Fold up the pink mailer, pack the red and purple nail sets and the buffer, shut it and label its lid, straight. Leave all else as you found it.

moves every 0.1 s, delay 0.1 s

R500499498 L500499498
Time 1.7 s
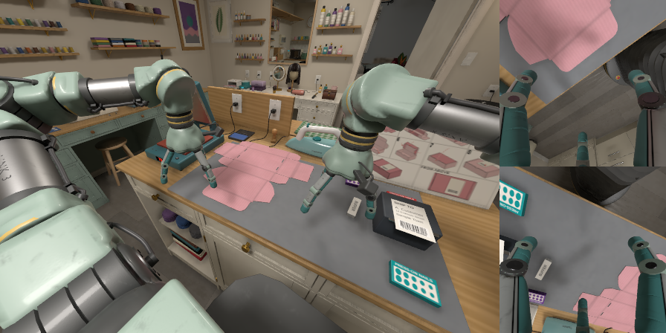C536 R552575323500600500420500560142t500418647i571541647m429541647e597526270 L460575349500600500580500440142t500582647i571459647m429459647e396522320 E537536

B499503501
B496511504
B493523507
B489534510
L494500501 B486543513
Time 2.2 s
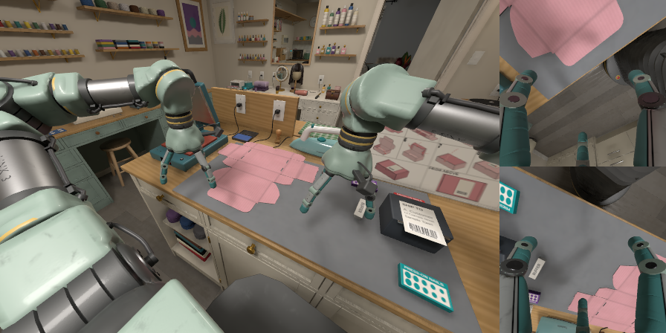C536 R551575323499600500420499560142t500418647i571541647m429541647e597526270 L459575349499600500580501440142t500582647i571459647m429459647e395522321 E537536

B483550515
B481554517
B481556518
B481556518
B482554517
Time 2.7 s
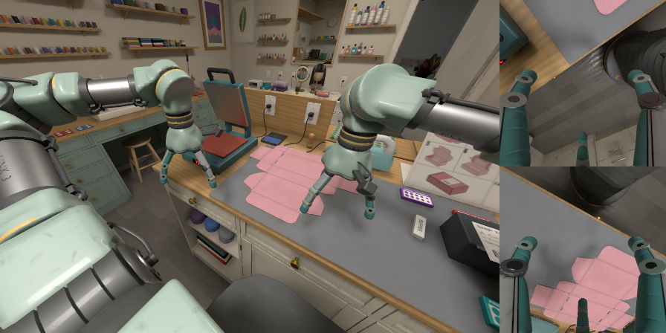C536 R552575323500600500420500560142t500418647i571541647m429541647e601526268 L460575349500600500580500440142t500582647i571459647m429459647e399522320 E537536

B483549515
B486542513
B489533510
B493523507
B496512504
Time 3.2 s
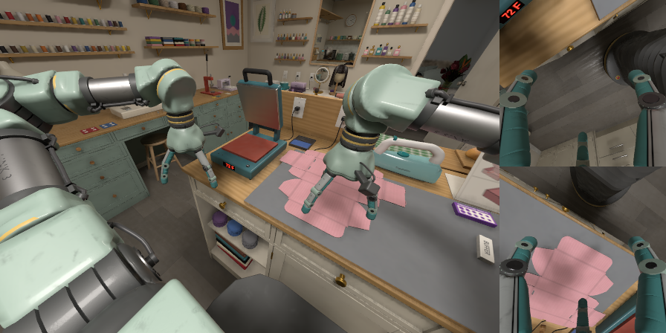C536 R553575323500600500420500560142t500418647i571541647m429541647e601526268 L461575349500600500580499440142t500582647i571459647m429459647e399522320 E537536

R503499498
hold
hold
hold
hold
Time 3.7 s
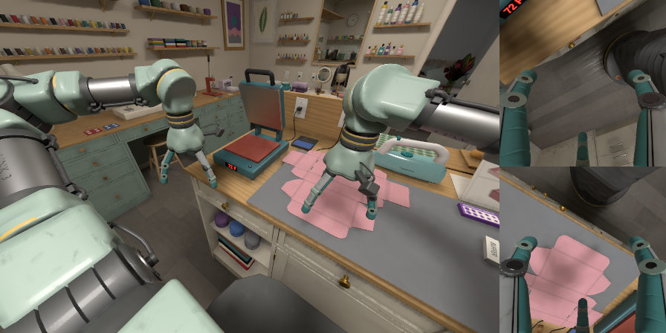C536 R552575323500600500420500560142t500418647i571541647m429541647e597526270 L460575349500600500580500440142t500582647i571459647m429459647e395522321 E537536

hold
hold
hold
hold
hold
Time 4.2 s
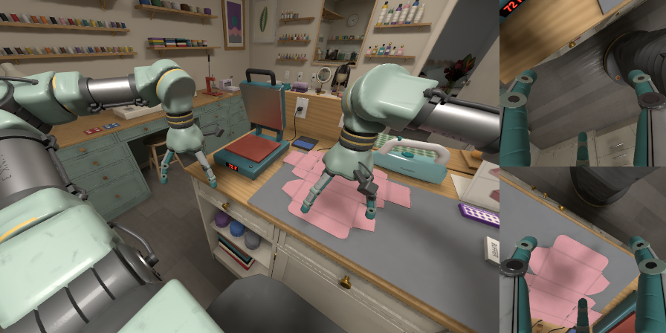C536 R552575323500600500420500560142t500418647i571541647m429541647e597526270 L460575349500600500580500440142t500582647i571459647m429459647e396522321 E537536

hold
hold
hold
hold
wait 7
E490501
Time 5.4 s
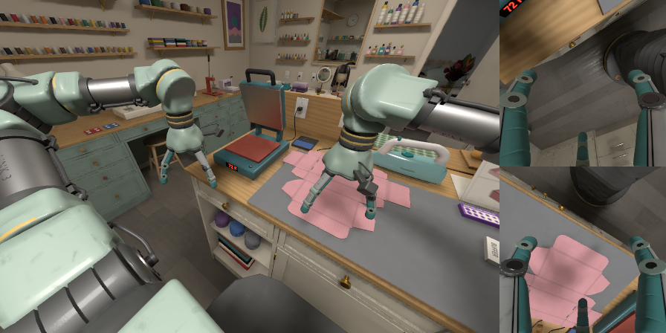C536 R552575323500600500420500560142t500418647i571541647m429541647e597526270 L460575349500600500580500440142t500582647i571459647m429459647e396522320 E537536

E465505
E432510
E404514
E390516
E397515
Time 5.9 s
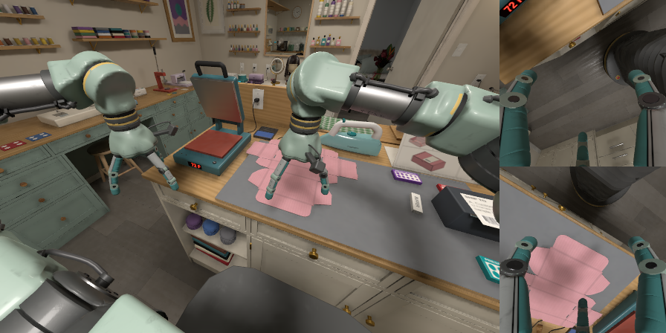C538 R523574334500600500406500535142t500418647i571541647m429541647e582525296 L427575333500600500594500465142t500582647i571459647m429459647e374521287 E520538

E422511
hold
hold
hold
hold
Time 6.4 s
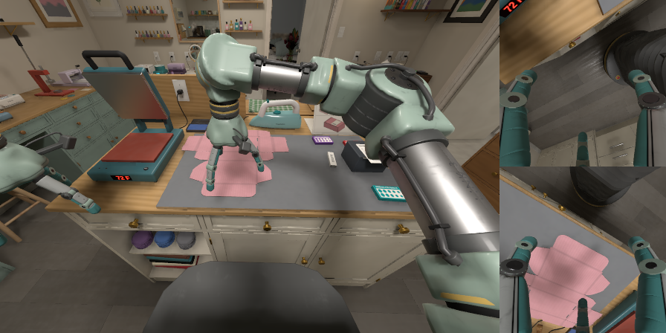C541 R488573337500600500400500503142t500418647i571541647m429541647e556524319 L398574304500600500600500497142t500582647i571459647m429459647e362520244 E501541

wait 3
R503499503501499500500t500502501i497498501m503498501 L505499502501499500500t500498501i497502501m503502501
R505500507503497499500t500508503i489494504m511494504 L509500507501497500500t500492503i489506504m511506504
R508501513504495499500t500504501i497498501m503498501 L515501513502495500500t500495501i496502501m504502501
R510502516505494499500t500512503i485491504m515491504 L520503518502493499500t500488503i484509504m516509504
R512503521507492498500t500498498i503502498m497502498 L525504524503492499500t500502498i503499498m497499498
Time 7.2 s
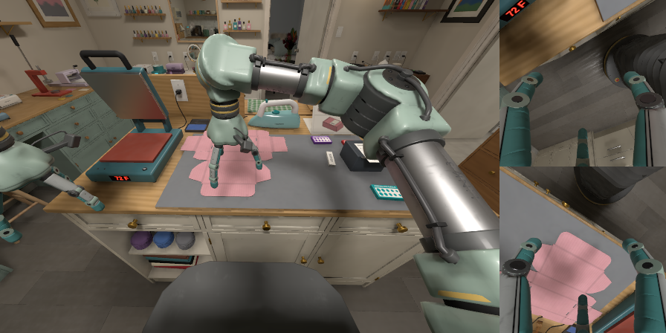C541 R489574340501600503400501499134t500424649i565537649m435537649e556525320 L401574307500600501600500501134t500576649i564463649m436463649e363519245 E501541

R514503525508491498500t500503498i499499497m501499497 L529505528504491499500t500497498i499501498m501501498
R515503528509490497500t500502499i503502499m497502499 L532505531505490499500t500498499i502499499m498499499
R516504529510489497500t500512502i484491502m516491502 L534505532505489498500t500488502i484509502m516509502
R516504529510489497500t500504499i498499499m502499499 L535505533505488498500t500496499i498501498m502501498
R516504530510489498500t500506498i496498497m504498497 L535505533505488498500t500494498i496502497m504502497
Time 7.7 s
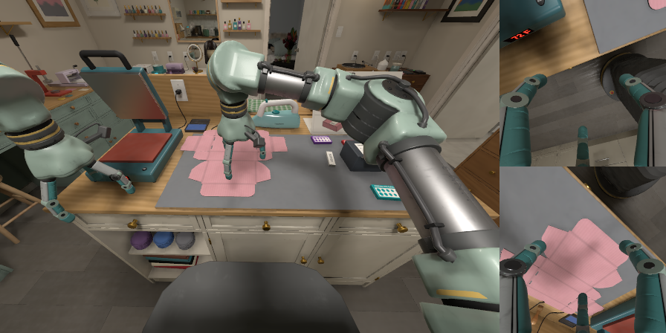C541 R495576351503599514401505486115t500433649i556532650m444532650e558529321 L412577319501600506599498515113t500567649i555468650m445468650e369512257 E501541

R516504530510489498500t500505498i499499497m501499497e508523505 L535506533506488498500t500494498i498501497m502501497
R516503530510489498500t500507499i494496498m506496498e507525505 L535506533506489498500t500493499i493504499m507504499
R516504530510489497500t500508500i492495500m508495500 L535506534505489498500t500492500i496502500m504502500
R516504530510489497500t500509500 L535506534505489498500t500492500i493504500m507504500e525495539
R516504530510489497500t500507500i495498500m505498500 L535506533505489499500t500493500i496502500m504502500e527497540
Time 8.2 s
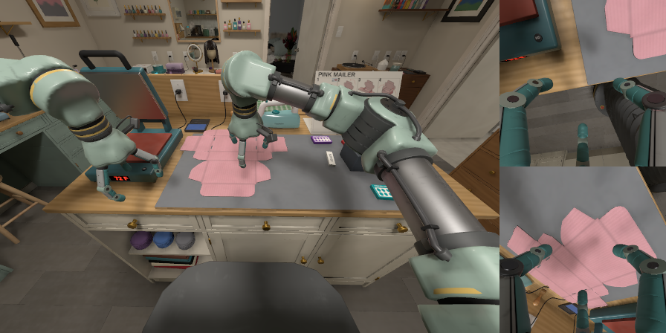C541 R501577364503596528405512472099t500442647i550528647m450528647e562537322 L426579333501599513595495531100t500557647i550471647m450471647e378506272 E501541

R517505530510489497500t500506500i496498500m504498500 L535506533505489499500t500494500i493504500m507504500
R517507530509490498500t500505500i496498500m504498500 L535508533505490499500t500494500
R517510531508491498500t500506500i496497500m504497500 L534510533504491499500t500494500i496503500m504502500
R517514532507493498500t500504500i496498500m504498500 L533513532503493499500t500496500i496503500m504502500
R517516532506494498500t500504500i496498500m504498500 L532516531503495499500t500497500i496502500m504502500
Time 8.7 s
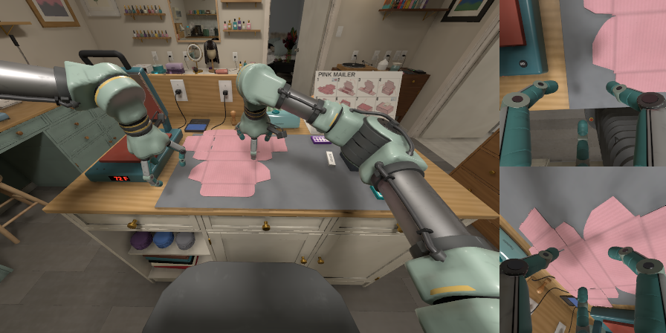C541 R507581377502592540410519460083t500452647i544525647m456525647e565547323 L439583347500598519590492544082t500547647i543475647m457475647e389505287 E501541

R516519530504496499500t500501500i499499500m501499500 L531519530502497499500t500492499i489506499m511506499
R515521528t500509499i489494499m511494499 L530520528t500499500i498501500m502501500
R513519524t500501500i497498500m503498500 L527519525e524520532
R511517520t500506499i492495499m508495499 L523518521e516528529
R509513515t500496500i503502500m497502500 L518514517e509532525
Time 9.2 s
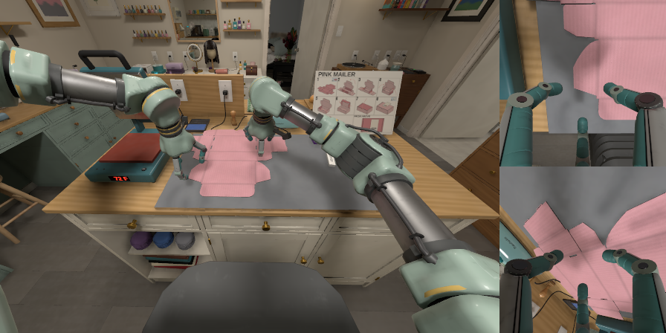C541 R512589389501590543412522457068t500458646i537521646m463521646e566557323 L451591359500598520588490547072t500545647i538478647m462478647e401508300 E501541

R507510511t500497500 L514511513e505530520
R504506506 Le503521514
Rm498501500
hold
hold
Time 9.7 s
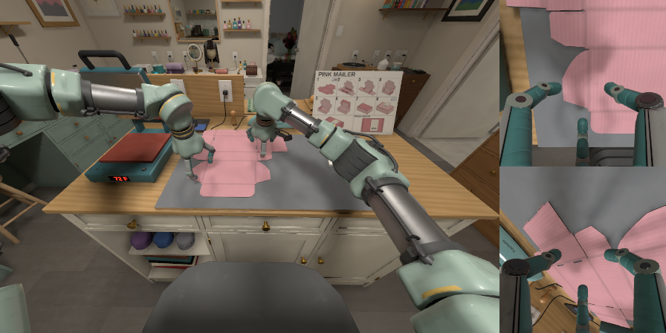C541 R515593393501590543412522457074t500455646i539523646m461523646e565560323 L455595363500598521588490547074t500545647i539478647m461477647e403518307 E501541

hold
L501499499
hold
R501497498 L502498498
R501496497
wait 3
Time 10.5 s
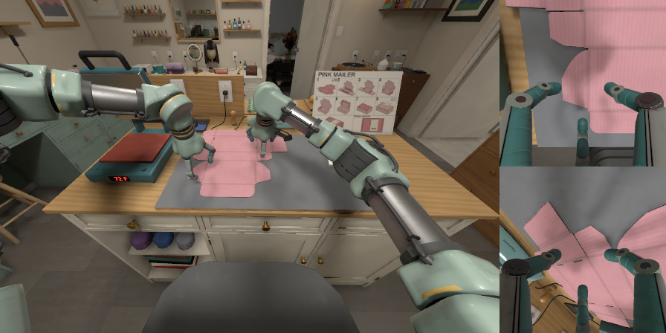C541 R515592393501590544412522457074t500455646i539523646m461523646e565560323 L456595363501598521588490547074t500545647i539478647m461477647e403518307 E501541

hold
R502508498 L500507498
R503516498499500500500 L499516497
R503521497 L499521496
R502519498 L499519497
R501515498 L500514498
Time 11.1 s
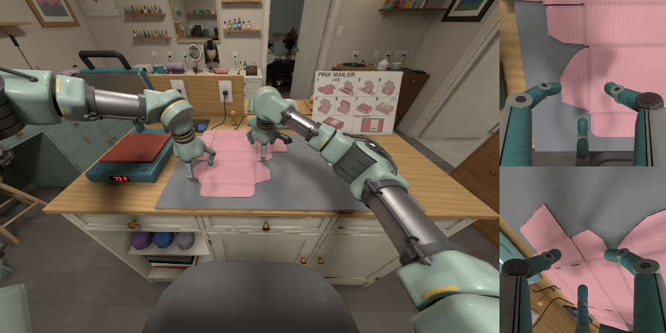C541 R515596392501590543412522457074t500455646i539523646m461523646e566562323 L455599362500598521588490547074t500545647i539478647m461477647e403520308 E501541

R500509498 L501509499
R498504498 L503504500e503509505
R496502498 L504502501e504509506
R495502496 L503502503
R495501493498500500500i501502501 L500502503m498502501
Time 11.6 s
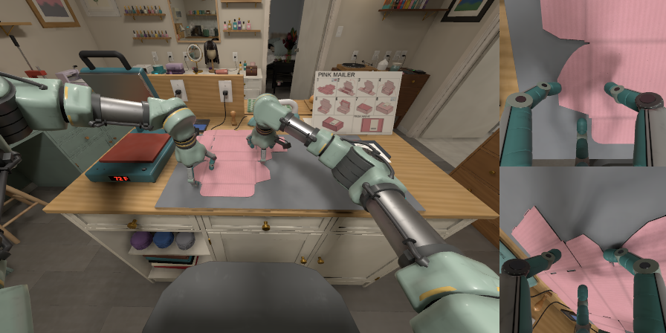C541 R515600392501590543412522457073t500455646i538521646m461523646e566565323 L456602363500598520588490547074t500545647i539478647m462476646e403522309 E501541

R495502485496500501500i501503501 L494502504
R495502476492500501500i502505501 L488502504m499504501
R495503467489500500500i504506501 L481502507m500504501
R494504460487500500500i506506501 L477502511m503502501
R489504454486500500500 L474502517
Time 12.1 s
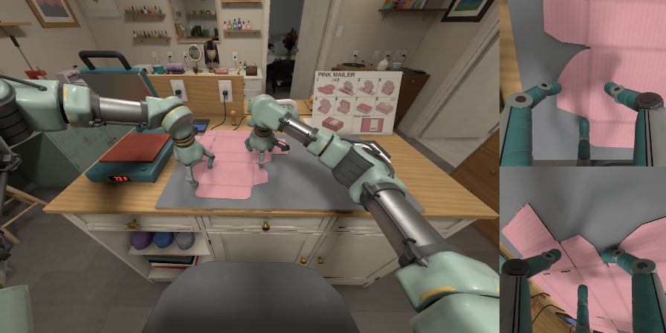C541 R513601386501593537412518456070t500455646i535519646m461523646e566564323 L453602364501598520588490547076t500545647i539478647m456479646e401523309 E501541

R485504451486500501500i508509502 L474502523m506500501
R481503451i509511502e498498501 L477503529m507500501
R478502453i509512502e497497501 L480503534m508500501
R474502458497500500500i510513501e491497501 L485502535503500501500e513508511
R472501464i510514501 L489502527m509501501e511505508
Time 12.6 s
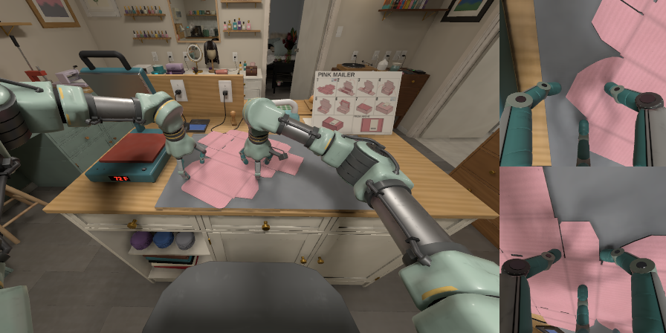C541 R507602368500597523412511453070t500455646i536517646m461523646e567562323 L444602373501598519588490547076t500545647i539478647m457477647e401525309 E501541

R477501475i511514501 Lm509502500e507503505
Ri510514501 L497502507503500500500m508502500
Ri509514501 Lm507503500
Ri509514501
Lm504503500
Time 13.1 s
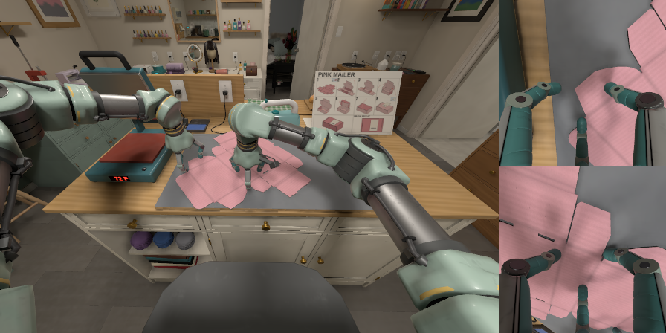C541 R500602359501598521412511453074t500455646i539521646m461523646e564559324 L442602380501598521588490547073t500545647i539478647m463476647e403525311 E501541

hold
R498499498i509513501 L500499500m502503500
R498493499i509514501 L500494500
R499484500 L500483500m501503500
R501473502i506509500 L500468499m499502500
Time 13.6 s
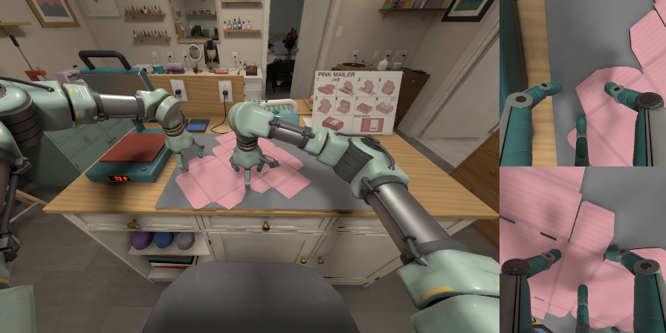C541 R500602359501598520413511453077t500455646i541526647m461523646e564559323 L442602380500598521588489547071t500545647i539478647m465477647e403525310 E501541

R503464503i500503500 L501456498m497502500e502485495
R504460503i496500500 L502451497m496501500e502486495
R504463503i494491500 L502455498m497499500e503490497
R503469503i493489499 L501465499m498498500e503494499
R502478502i495490499 L501477499m498498500
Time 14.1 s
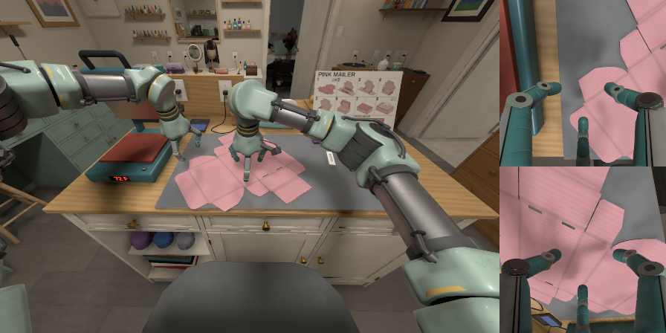C541 R501590360501598521412511453081t500455646i544533647m461523646e564549324 L442587380501597522588489547072t500545647i539478647m463480647e403519308 E501541

hold
L501494499m499499500
hold
hold
hold
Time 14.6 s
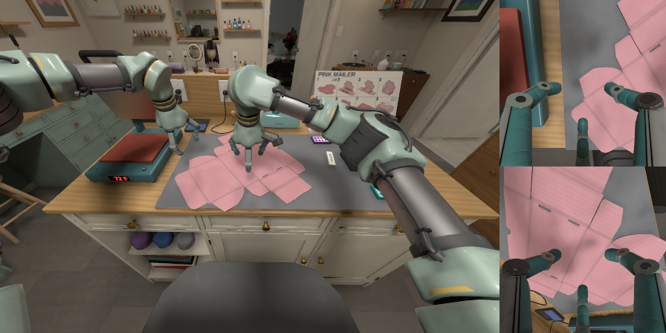C541 R501584361501598521412511453075t500455646i540523646m461523646e564545323 L442582380501597522588489547074t500545647i539478647m461478647e403518307 E501541

hold
R501498499
R501498501501502501500
R501499503502503502500
R501499506503505502500
R502499508503507503500
R502499512504509504500
R502499515506511505500e502503500
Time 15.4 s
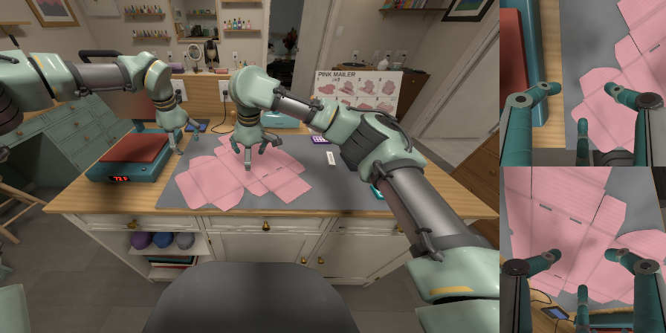C541 R501584363500597523410510458075t500455646i540523646m461523646e564545323 L442582380501598522588489547074t500545647i539478647m461478647e403518307 E501541

R502499519507512506500e502501500
R503498522509514507500e503501500
R504497525510515508500e504504500
R505496528511516509500e504504500
R506494531512517510500e504504500
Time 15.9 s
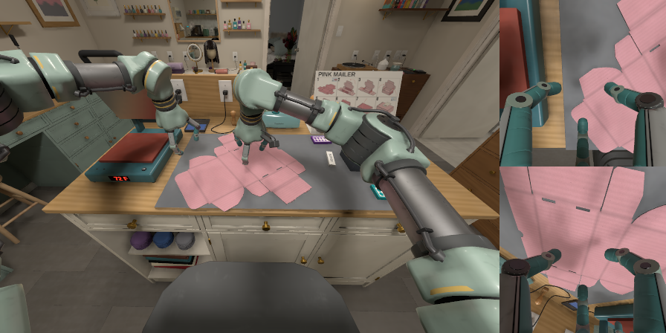C541 R502584371497594533403505475075t500455646i540523646m461523646e565545323 L442582380501598522588489547074t500545647i539478647m461478647e403518307 E501541

R507492535514518511500e504502500
R508490538516518512500e505503500
R509488540518517513500e506504500
R510486542519517514500e508505499
R512482544520516514500e507505499
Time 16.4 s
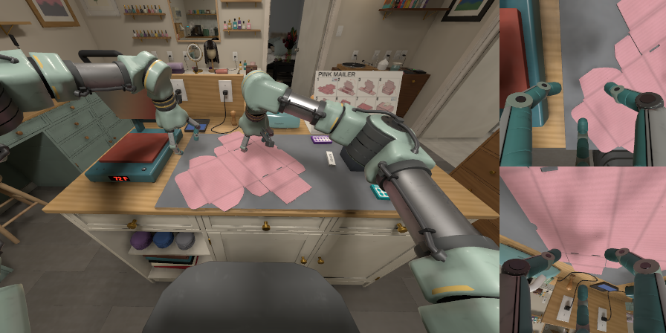C541 R504581386494585552400493499075t500455646i540523646m461523646e568546323 L442582380501597522588489547074t500545647i539478647m461478647e403518307 E501541

R514478545522515515500e508503499
R515475545523514515500e508505499
R515471545525512516500e508504499
R516467543525509516500e507505500
R516465541526507515500e508506499
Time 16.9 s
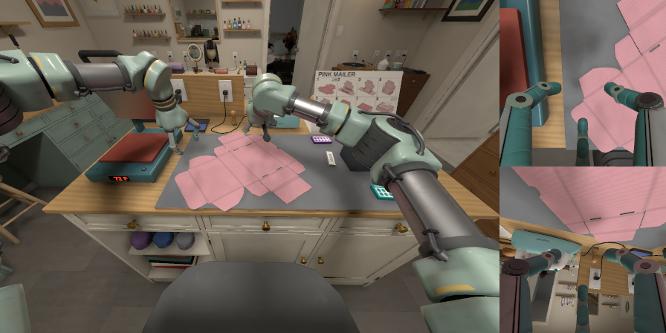C541 R509573406492564576406471515075t500455646i540523646m461523646e571547322 L442582380501597522588489547074t500545647i539478647m461478647e403518307 E501541

R516461538527504514500e508505499
R514460533528501513500e509504499
R513459528528498511500e509504499
R510459523527495509500e511504497
R507461518525491507500e508505499
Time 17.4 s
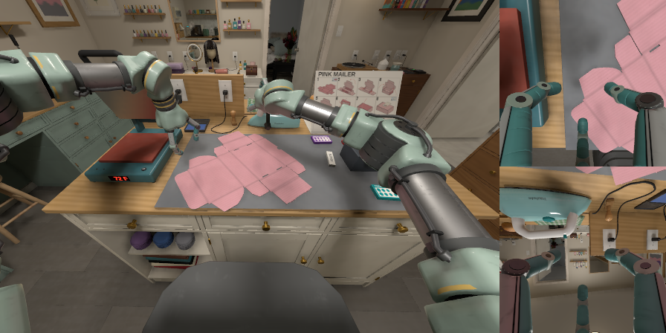C541 R515557422487530594414449505075t500455646i540523646m461523646e576548321 L442582380501598522588489547074t500545647i539478647m461478647e403518307 E501541

R504464512524488505500e509505499
R501469507522486502500e508505499
R496475501520484499500e508503498
R492481497517482497500e507503498
R488488492514480494500e507504498
